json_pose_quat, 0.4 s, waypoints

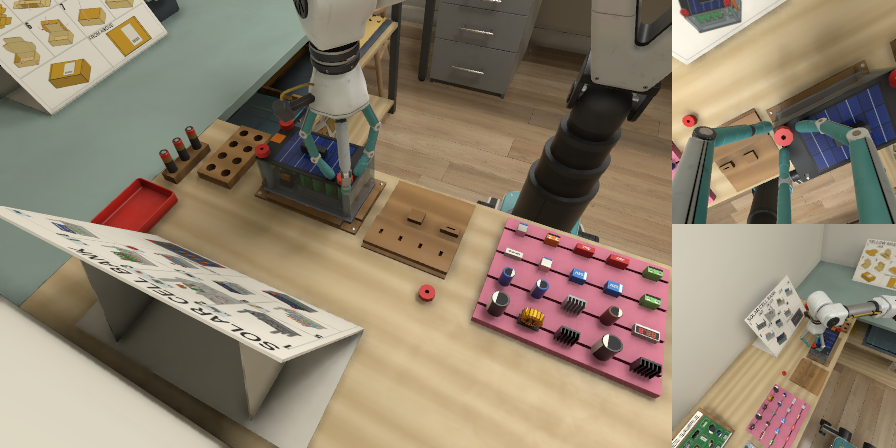R 471 -369 931, 0 0 -100, -85 -52 0, 37, tips 0 -25 199, 21 12 199, -21 13 200. Base. Camera 872 -144 1409, -52 -32 -79, -45 89 -7
{"arm": {"position": [0.471, -0.369, 0.931], "rotation": [0.000, -0.872, 0.490, 0.002], "gripper": 0.037, "thumb": [0.000, -0.025, 0.199], "index": [0.021, 0.012, 0.199], "middle": [-0.021, 0.013, 0.200]}, "base": [0.000, 0.000, 0.000]}

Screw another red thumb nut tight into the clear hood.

{"arm": {"rotation": [0.000, -0.887, 0.461, 0.003], "thumb": [0.000, -0.024, 0.199], "middle": [-0.021, 0.012, 0.200]}}
